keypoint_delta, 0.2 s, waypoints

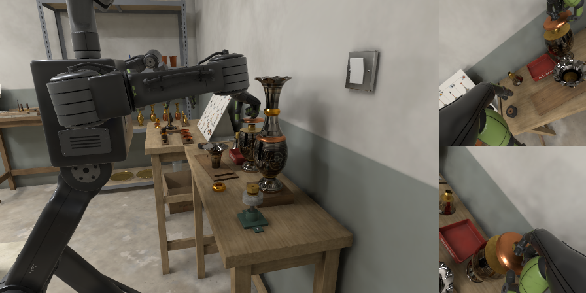R 100 227 1032, 4 100 2, 83 -5 56, 14, tips 17 26 106, 18 67 109, 6 45 64, -10 42 57, -22 41 52. L -179 183 1205, -4 100 0, -93 -4 -38, 96, tips 15 12 123, 24 -106 124, 6 -106 125, -9 -40 66, -22 -39 60. Base. Camera 429, -1 30 96, 100 2 0

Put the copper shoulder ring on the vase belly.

R497508512512500509488501493t501502498i501495499m500500500r500499500l500500500 L500500500504500502496499498i500500500m499500500r500500499l500500500 B500500500
